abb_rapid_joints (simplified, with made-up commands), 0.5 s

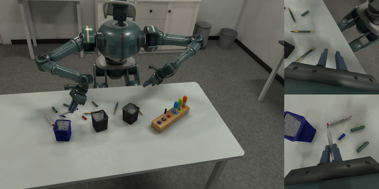R joints 73 58 -80 113 -127 105 119, 456 -345 70, 19 -47 -86, -93 -38 0, 12. L joints 111 53 -119 115 139 -65 96, 332 125 130, -39 -52 -76, -80 60 1, 25. Torso joints 251. Base. Camera 1535 -268 1045, -75 23 -62, 23 97 9
T_ROB_R: MoveAbsJ [72.7,57.6,-79.5,112.9,-126.5,105.2,118.8], v10, fine, tool0;
T_ROB_R: g_MoveTo 11.9;
T_ROB_L: MoveAbsJ [111.0,52.9,-119.0,114.5,138.7,-64.7,95.6], v10, fine, tool0;
T_ROB_L: g_MoveTo 25.2;
Set_torso [250.6];
Set_base [0.0,0.0,0.0];

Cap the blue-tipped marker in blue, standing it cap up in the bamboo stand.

T_ROB_R: MoveAbsJ [73.0,57.5,-79.2,112.7,-126.0,105.9,119.3], v10, fine, tool0;
T_ROB_R: g_MoveTo 8.6;
T_ROB_L: MoveAbsJ [110.9,52.8,-119.0,114.6,138.7,-64.6,95.6], v10, fine, tool0;
Set_base [0.0,-0.9,0.0];
